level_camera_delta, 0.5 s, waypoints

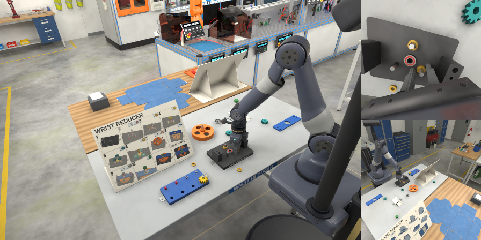R 221 806 898, 1 100 0, 48 -1 88, 29. Base. Camera 834, -4 56 83, 100 8 0

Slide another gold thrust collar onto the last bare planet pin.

R513475482500507500501
